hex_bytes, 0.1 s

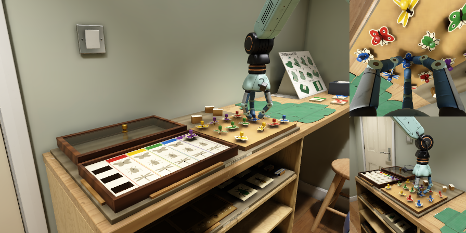R 288 234 852, 0 100 -1, -83 0 56, 26, tips 0 -21 146, 18 11 146, -18 10 146. Base. Camera 291, -1 27 96, 100 3 0

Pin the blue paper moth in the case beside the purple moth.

800800800800800800DA98008348007D97E48018357E7801800800800
